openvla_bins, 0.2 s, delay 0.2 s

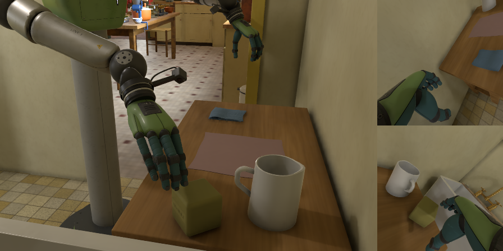R -39 85 605, 11 98 17, 44 11 -89, 96, tips 15 -11 123, 21 105 124, 4 106 126, -12 106 122, -27 98 105. L 212 -263 1264, -1 92 39, -74 -27 62, 63, tips 15 -8 124, 21 -85 125, 4 -85 125, -13 -86 122, -28 -88 109. Camera 1183, 0 -92 -39

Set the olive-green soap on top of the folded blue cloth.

140 129 125 122 127 123 255 128 128 128 128 128 128 128 128 128 128 128 128 128 129 128 128 128 128 128 128 128 167 128 128 128 128 128 128 128 128 128 128 128 128 128 128 128
